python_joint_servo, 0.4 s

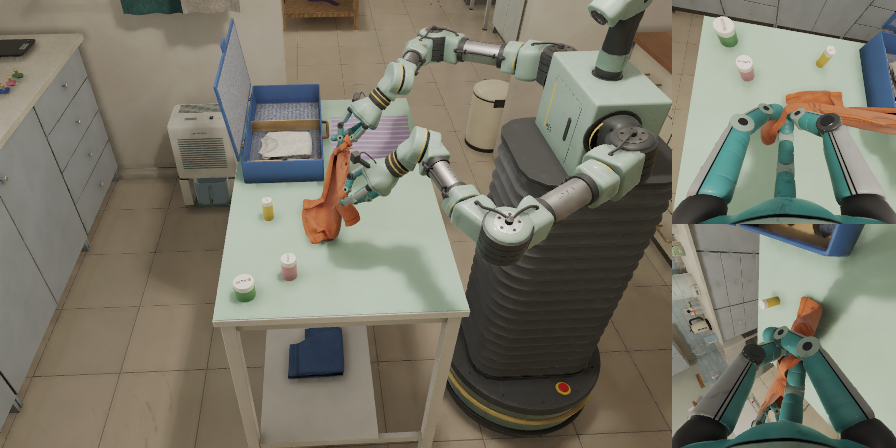R joints 87 38 -86 105 72 -78 -69, 651 -131 1030, 69 19 -70, -72 33 -61, 20, tips 0 10 140, 1 -19 140, 24 7 134. L joints 80 35 -76 107 72 -91 -137, 644 121 1029, 70 -14 -70, 36 -79 51, 0, tips 0 9 147, 8 -4 148, -6 0 148. Torso joints 377. Base. Camera 713 1149 1855, -3 -75 -66, -100 5 -1
right.servo_j([1.512, 0.666, -1.494, 1.833, 1.258, -1.356, -1.199])
right.gripper.move(0.020)
right.move_thumb(0.000, 0.010, 0.140)
right.move_index(0.001, -0.019, 0.140)
right.move_middle(0.024, 0.007, 0.134)
left.servo_j([1.390, 0.607, -1.320, 1.862, 1.260, -1.596, -2.393])
left.gripper.move(0.000)
left.move_thumb(0.000, 0.009, 0.147)
left.move_index(0.008, -0.004, 0.148)
left.move_middle(-0.006, 0.000, 0.148)
torso.move(0.377)
base.move(0.000, 0.000, 0.000)

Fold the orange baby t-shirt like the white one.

right.servo_j([1.494, 0.701, -1.536, 1.971, 1.283, -1.444, -1.082])
right.gripper.move(0.022)
right.move_thumb(0.000, 0.015, 0.137)
right.move_index(-0.019, -0.011, 0.131)
right.move_middle(0.018, -0.010, 0.132)
left.servo_j([1.366, 0.642, -1.366, 1.997, 1.304, -1.690, -2.252])
left.gripper.move(0.017)
left.move_thumb(0.000, -0.010, 0.136)
left.move_index(-0.017, 0.010, 0.130)
left.move_middle(0.018, 0.010, 0.131)
